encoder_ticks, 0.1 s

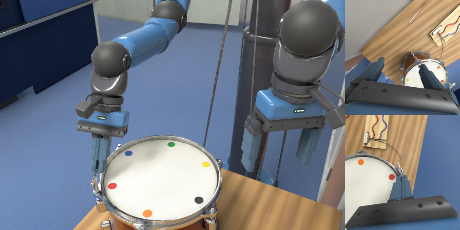R joints -8 40 59 0 -73 165, 751 -123 231, 43 6 -90, 36 -92 11, 4. L joints 0 44 74 0 -114 -139, 673 216 332, 8 0 -100, 66 -75 6, 94. Torso joints 830. Camera 1124 260 709, -72 -40 -56, -48 88 -1
1959,2501,2722,2048,1217,3924,4,2049,2545,2896,2051,756,471,94,830

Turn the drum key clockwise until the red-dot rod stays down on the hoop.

1955,2501,2719,2043,1218,3983,7,2049,2545,2896,2051,755,471,94,830
